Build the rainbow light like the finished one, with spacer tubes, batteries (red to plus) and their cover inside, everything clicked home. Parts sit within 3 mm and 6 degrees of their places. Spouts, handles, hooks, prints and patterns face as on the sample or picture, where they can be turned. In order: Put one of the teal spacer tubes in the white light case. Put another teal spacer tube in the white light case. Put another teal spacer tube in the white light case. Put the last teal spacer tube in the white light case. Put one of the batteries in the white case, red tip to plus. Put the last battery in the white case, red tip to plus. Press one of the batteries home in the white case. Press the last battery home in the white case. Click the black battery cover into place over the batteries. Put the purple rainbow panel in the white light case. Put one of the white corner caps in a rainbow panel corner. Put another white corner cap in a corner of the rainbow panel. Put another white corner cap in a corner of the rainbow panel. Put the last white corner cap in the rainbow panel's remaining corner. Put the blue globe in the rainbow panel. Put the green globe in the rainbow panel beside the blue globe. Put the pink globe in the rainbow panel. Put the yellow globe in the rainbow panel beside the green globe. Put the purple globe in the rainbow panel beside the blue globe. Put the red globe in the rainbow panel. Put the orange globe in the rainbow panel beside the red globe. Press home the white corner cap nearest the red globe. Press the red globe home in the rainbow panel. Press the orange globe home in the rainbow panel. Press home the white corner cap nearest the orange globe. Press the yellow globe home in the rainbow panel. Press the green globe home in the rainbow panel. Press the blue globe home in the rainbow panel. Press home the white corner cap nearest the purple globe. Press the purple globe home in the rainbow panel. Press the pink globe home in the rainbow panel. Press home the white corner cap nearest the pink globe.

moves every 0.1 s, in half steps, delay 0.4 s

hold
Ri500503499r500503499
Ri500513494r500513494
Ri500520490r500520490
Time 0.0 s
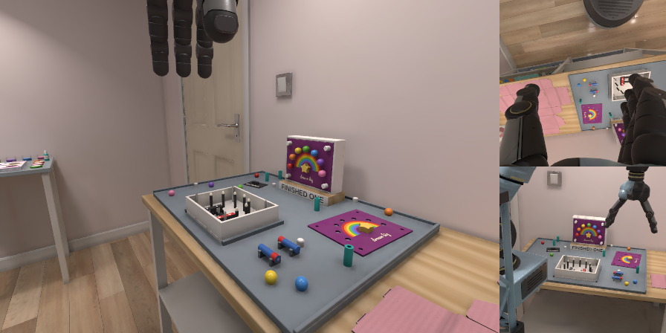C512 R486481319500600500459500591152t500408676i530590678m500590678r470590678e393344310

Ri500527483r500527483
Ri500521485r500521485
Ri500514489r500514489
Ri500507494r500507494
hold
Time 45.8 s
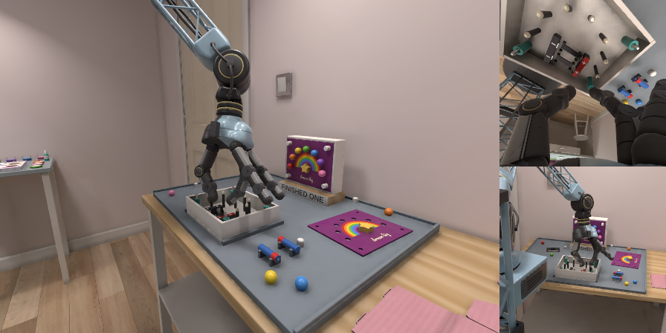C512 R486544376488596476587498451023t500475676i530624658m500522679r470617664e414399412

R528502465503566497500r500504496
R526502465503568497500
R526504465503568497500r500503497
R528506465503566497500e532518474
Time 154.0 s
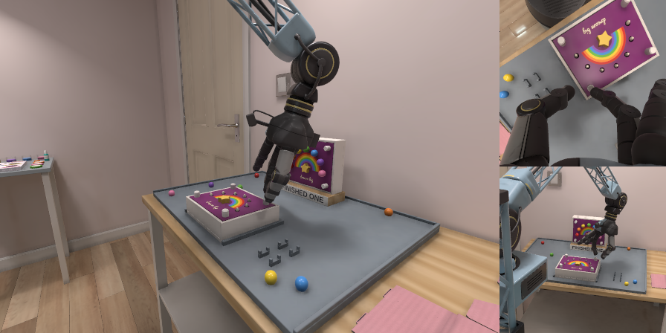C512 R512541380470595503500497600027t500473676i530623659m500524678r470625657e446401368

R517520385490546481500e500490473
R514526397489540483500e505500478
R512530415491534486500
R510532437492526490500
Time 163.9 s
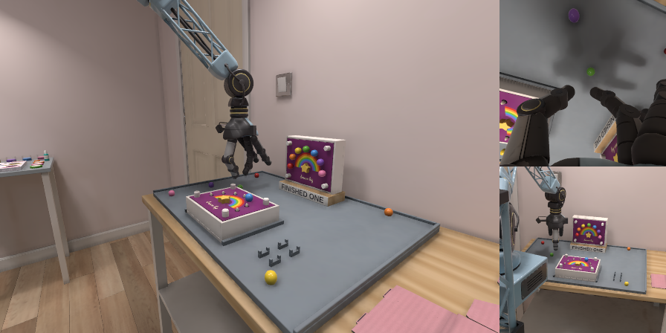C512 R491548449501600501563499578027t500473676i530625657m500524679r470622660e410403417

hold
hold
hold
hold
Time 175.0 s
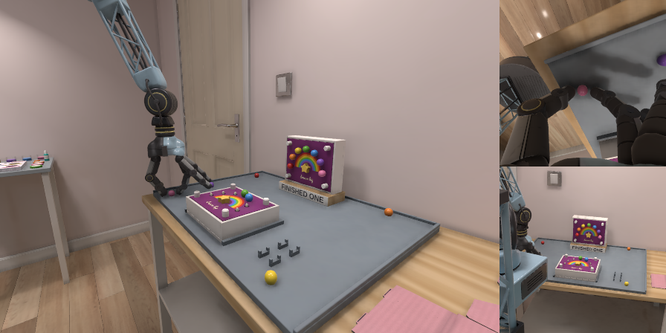C512 R434560437502600501597498524027t500474676i530624657m500524678r470621660e382388424

Rm500494500
Rt500505500m500494500
Rm500494499
Rt500502499i500499501m500496498
Rt500502499i500495505m500495498r500501499
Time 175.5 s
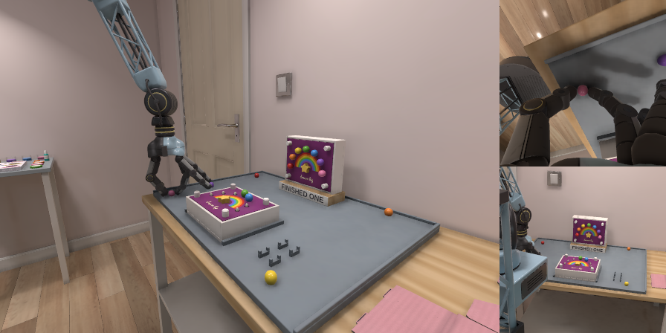C512 R434560437502600501597498524017t500478676i530624657m500518678r470620661e382388424

Ri500493506r500499501
R500494500i500493506m500496498r500498501
R502484498r500499501
R506468493i500496503r500499501
R516454485r500496503
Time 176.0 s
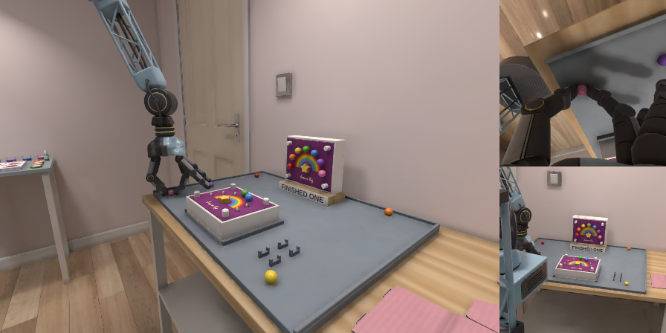C512 R434560437502600501597498524015t500479676i530623658m500517678r470620661e382388424

R531448468i500497502r500499501
R550448449i500497502
R569456429i500497502r500499500
R579460421i500497502r500499500
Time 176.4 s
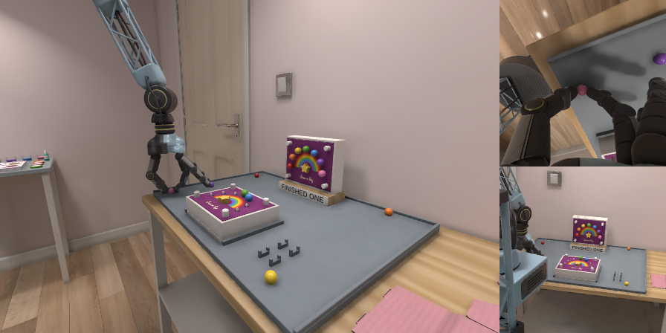C512 R435556437502600501597498524015t500479676i530616665m500517678r470618663e381384422

R584466414
R586470412r500496503e550490460
R585478410e553498462
R585482412e556502461
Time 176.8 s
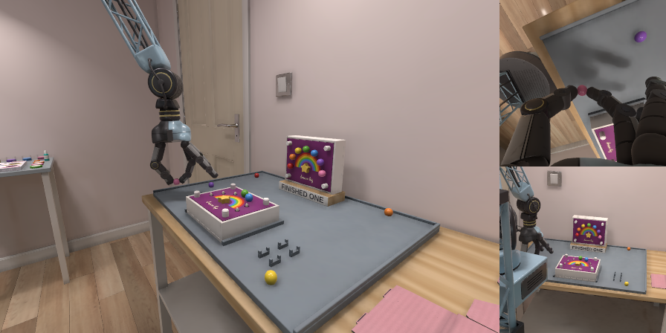C512 R444547428502600501597498524015t500479676i530613667m500517678r470616664e385378416

R587486410498500500500e560504458
R587490410e562510458
R584496414e562514458
R581500417e562518460
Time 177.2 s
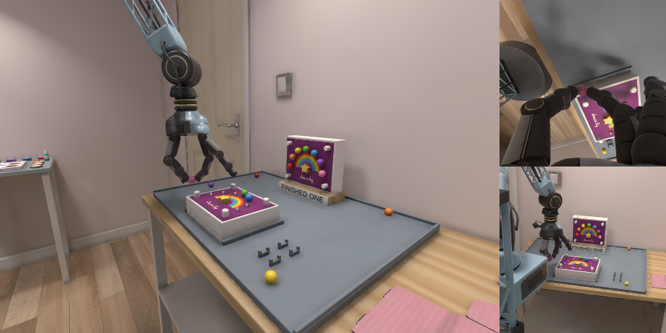C512 R463540408502600501597498524015t500479676i530611668m500517678r470612667e399376404

R573508426e557522463
R561512437e551524470
R543520454
R529520471
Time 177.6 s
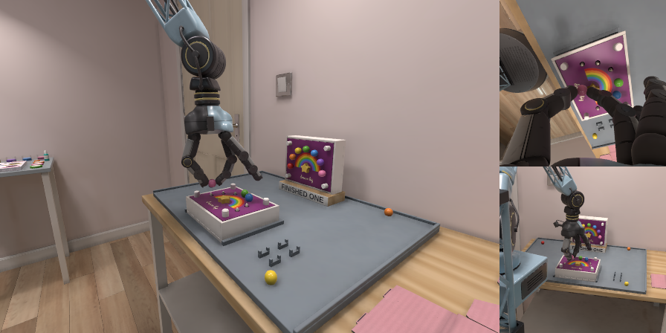C512 R478539392502600501597498524015t500479676i530611668m500517678r470611668e408377398

R514520485
R505514495
hold
hold
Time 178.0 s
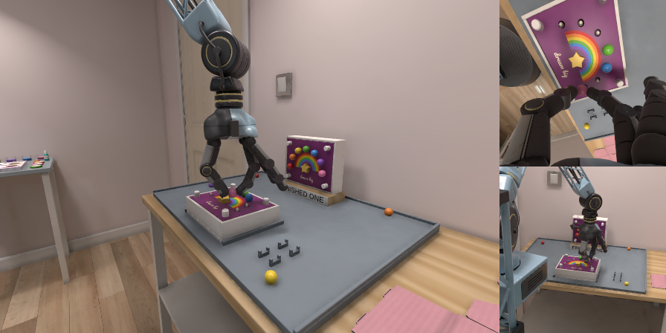C512 R492542379502600500597498524015t500479676i530611668m500517678r470611668e420383391

hold
hold
hold
R500504500
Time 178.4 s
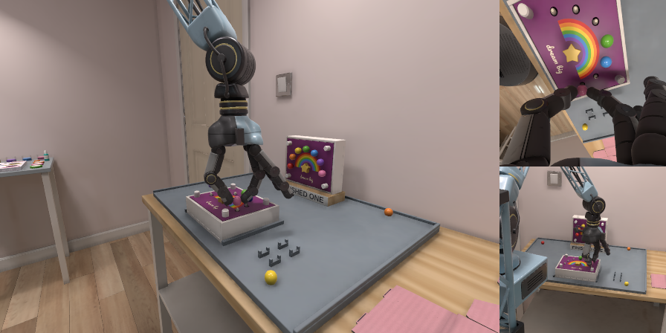C512 R493544377502600500597498524015t500479676i530611668m500517678r470611668e422384390

R500510500
R500514500
R500514500
R500510500
R500508500
R500506500
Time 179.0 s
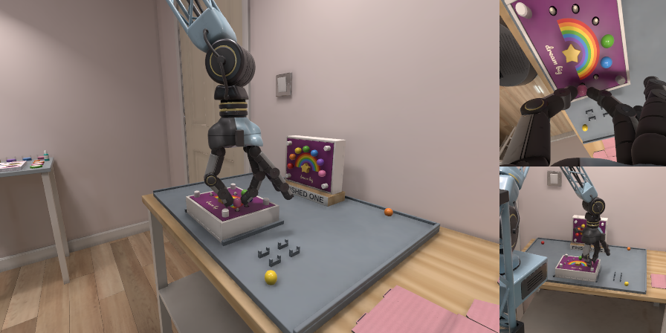C512 R493546377502600500597498524015t500479676i530611668m500517678r470611668e423385390

hold
Rt500504499
hold
hold
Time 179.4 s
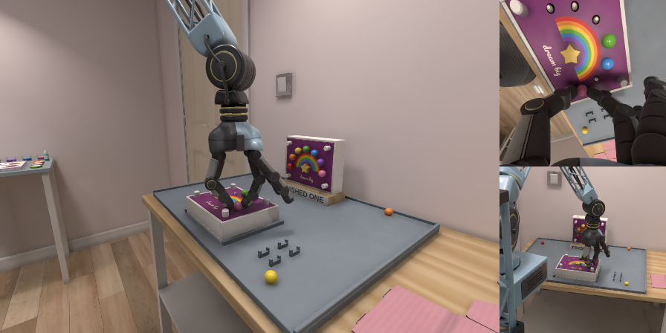C512 R493547378502600500597498524014t500479676i530611668m500516678r470611668e423386390

Rt500501500m500498500
Rt500499500m500499500
Rm500501500
Rt500499500
Rt500499500m500501500
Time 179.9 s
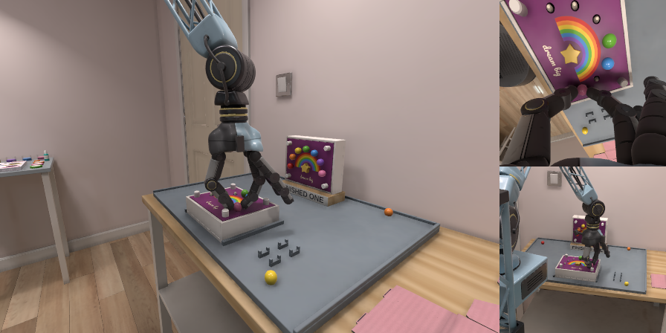C512 R493547377502600500597498524014t500479676i530611668m500516678r470611668e424386390

Rt500498500m500502500
Rt500495500m500505500
Ri500501499r500501499
Rt500498500i500507495m500504500r500507495
Ri500510492m500503500r500510492
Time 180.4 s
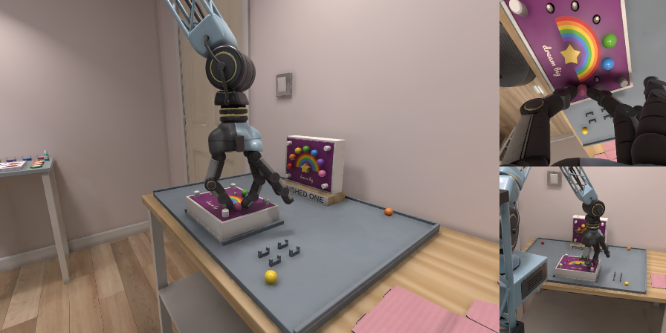C512 R493547378502600500597498524017t500477676i530611668m500518678r470611668e424386390

R500496500i500510492r500510492
R500488500i500507494r500507494
R501476496i500505496r500505496
R502464492
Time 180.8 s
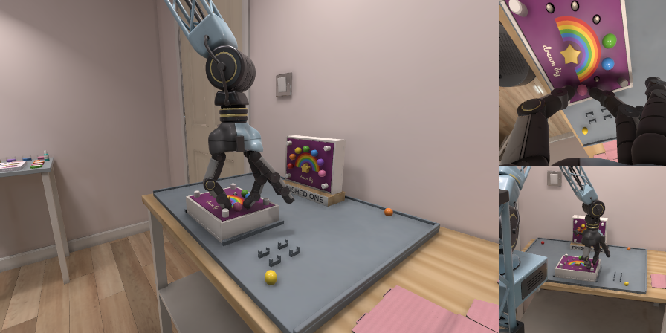C512 R493548378502600500597498524026t500474676i530616664m500523678r470616664e424386390

R509464477500498500500
R518476453500496502500
R527496424500494502500e529502459
R535510403500492500500e544512446
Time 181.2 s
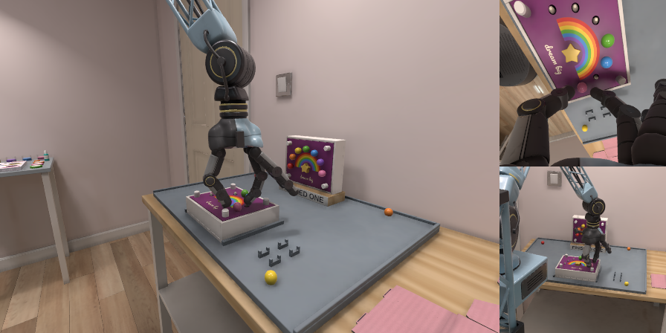C512 R493544377502600500597498524027t500474676i530624657m500524678r470624658e423385390

R538520392500492500500e555518436
R539528386500492500500e559522427
R538532390500492500500e556528428
R533532403500492500500e549528435
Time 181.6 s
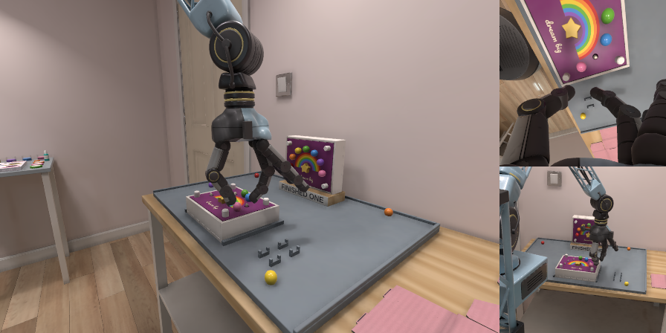C512 R498541364502600500596498528027t500474676i530625657m500524678r470624657e426383382

R524532425500492500500e540528449
R518530447e531524462
R512524466500498498500e522520476
R506516483500498498500
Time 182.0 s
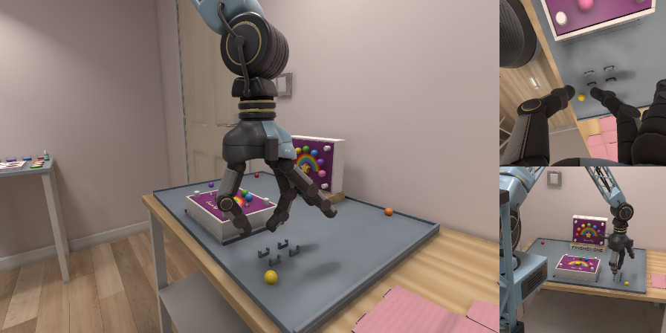C512 R506547342501600500594499534027t500474676i530625657m500524678r470624657e438388368

R501510494
hold
hold
hold
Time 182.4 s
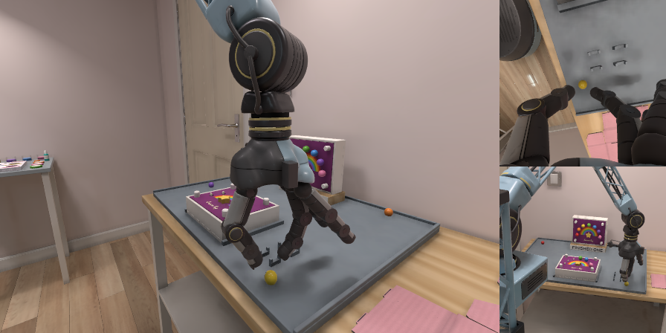C512 R509552334502600501593498536027t500474676i530625657m500524678r470624657e443393362

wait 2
R500506500
R502514500
R502524500
R500530500
R500526500
